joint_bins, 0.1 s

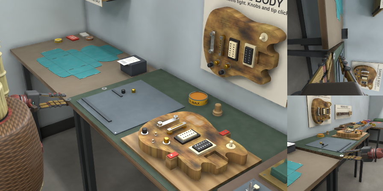R joints -76 21 88 69 -112 75 88, 376 365 835, 96 14 -26, 25 4 97, 27. Torso joints 291. Base. Camera 60 -1233 1695, 38 79 -47, 90 -44 -2

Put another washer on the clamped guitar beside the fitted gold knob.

130 128 128 127 126 128 128 51 128 128 128 128
